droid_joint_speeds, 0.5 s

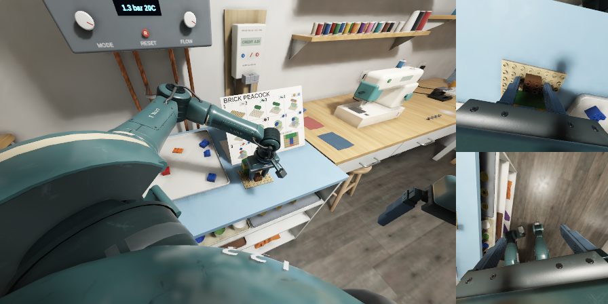R joints 100 41 -87 114 -79 95 -106, 394 -135 1008, 0 0 -100, 0 -100 0, 110. L joints 87 46 -109 100 -104 73 -61, 467 242 807, 7 12 -99, -87 49 0, 46. Torso joints 366. Base. Head 43 42. Camera 90 57 1301, 54 51 -67, 68 -73 0

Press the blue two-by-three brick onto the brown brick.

[0.00, 0.00, 0.00, 0.00, 0.00, 0.00, 0.00, 0.00, 0.14, 0.06, 0.09, 0.12, 0.12, 0.19, 0.15, 0.58, 0.000, 0.000, 0.000, 0.000, 0.00, 0.00]
